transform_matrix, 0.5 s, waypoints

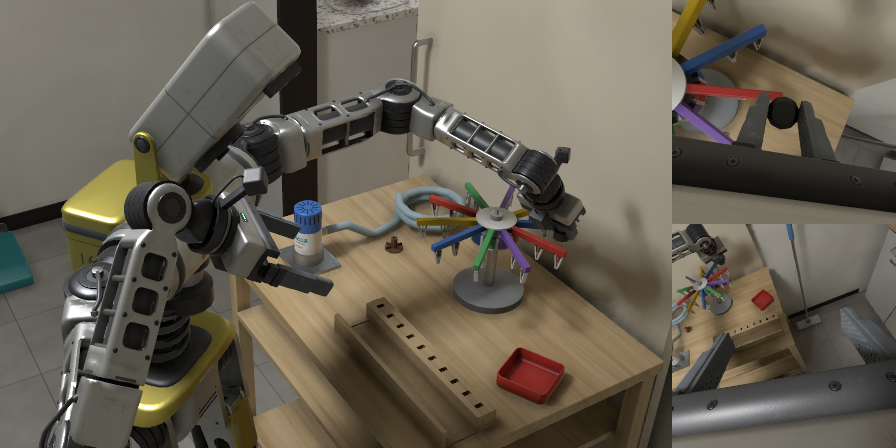R 320 -152 546, 58 60 -55, 70 -72 -5, 110. L 546 510 242, 23 52 -82, 92 -40 1, 30. Base. Camera 730 -1023 1236, -32 77 -55, 92 39 1
right matrix: 0.421 0.697 0.581 0.320 0.351 -0.716 0.604 -0.152 0.836 -0.050 -0.546 0.546; gripper: 0.110
left matrix: 0.327 0.916 0.234 0.546 0.753 -0.402 0.522 0.510 0.572 0.005 -0.820 0.242; gripper: 0.030
base: 0.000 0.000 0.000

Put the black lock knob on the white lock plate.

right matrix: 0.422 0.696 0.581 0.320 0.352 -0.716 0.603 -0.152 0.836 -0.050 -0.547 0.546
left matrix: -0.081 0.995 -0.056 0.429 0.815 0.098 0.571 0.568 0.574 0.000 -0.819 0.248; gripper: 0.000
